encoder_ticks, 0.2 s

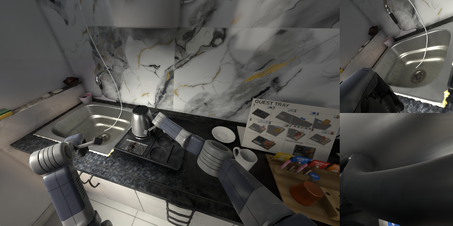R joints -18 71 -65 23 25 -51 18, 712 53 882, 20 -36 -91, 89 46 1, 20, tips 14 22 124, 15 69 125, 7 45 63, -10 43 56, -22 42 51. L joints 17 19 13 124 -4 -92 -2, 443 396 1006, 21 13 -97, -83 -50 -25, 0, tips 21 -44 80, 17 -48 125, 6 -44 74, -10 -40 66, -22 -39 60. Torso joints 597. Base. Camera 121 4 1473, 80 2 -61, 3 -100 0
1840,2854,1313,2307,2328,1472,2257,20,14,22,124,15,69,125,7,45,63,-10,43,56,-22,42,51,2239,2268,2192,3462,1997,1006,2029,0,21,-44,80,17,-48,125,6,-44,74,-10,-40,66,-22,-39,60,597,0,0,2048

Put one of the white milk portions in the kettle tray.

1839,2856,1314,2305,2329,1472,2255,25,14,18,124,15,73,125,7,45,63,-10,43,56,-22,42,52,2239,2268,2192,3462,1997,1006,2029,0,21,-44,80,17,-48,125,6,-44,74,-10,-40,67,-22,-39,60,597,0,0,2048
